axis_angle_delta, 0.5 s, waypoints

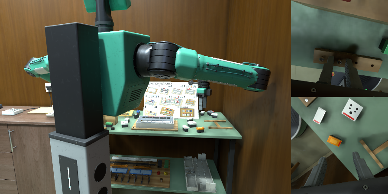R 588 -294 157, -1 0 -100, 99 -14 -1, 52. L 332 360 26, -1 0 -100, 33 -94 0, 23. Base. Camera -608 -531 459, 87 46 -20, 46 -89 -2

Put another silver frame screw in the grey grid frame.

right position: 0.0 0.0 0.0; rotation: 1.00 0.02 -0.06 0.1
left position: 0.0 0.0 -0.1; gripper: 0.0
base: 0.0 0.0 0.0
